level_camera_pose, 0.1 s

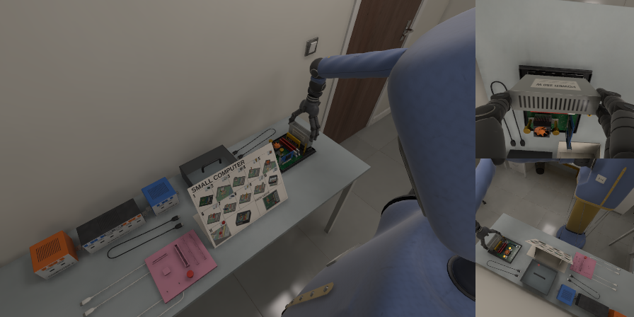R 327 951 1070, -15 98 -12, 60 0 -80, 144, tips 0 -83 178, 15 84 179, -15 83 179. Base. Camera 1065, -2 74 67, 100 3 0
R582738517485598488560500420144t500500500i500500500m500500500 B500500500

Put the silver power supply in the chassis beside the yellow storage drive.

R582740517485598489560500420129t500537505i500468505m500468505
